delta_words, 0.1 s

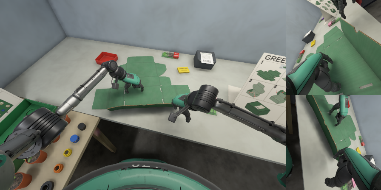R 177 488 243, 30 95 -13, -42 25 87, 48, tips 15 4 124, 15 90 124, 6 44 75, -10 40 67, -21 39 60. L -51 553 423, 0 100 1, -98 0 -18, 47, tips 12 -5 124, 15 -91 125, 6 -44 73, -10 -40 65, -22 -39 58. Base. Head 1 51. Camera 569, 0 81 58, 100 0 0

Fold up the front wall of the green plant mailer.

R right 4 down 9 away 20 tipaway 3 tipleft 1 open 1t500500500i500500500l501500499 L left 4 down 14 near 3 tipnear 1 open 1t503501500i500501500m500500499r500500500l500500500
